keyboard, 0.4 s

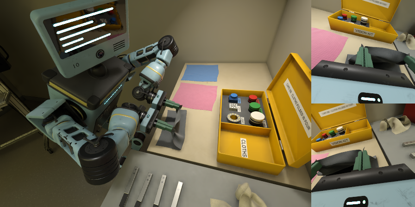R -21 508 434, 89 30 -35, -36 0 -93, 2. L 26 509 575, 90 30 -32, -33 0 -94, 2. Base. Camera 1397, -11 63 77, 99 16 0

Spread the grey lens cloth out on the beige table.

R> a28 f26 w12 k1 l2 x2 L> a28 f26 w9 l2 x2
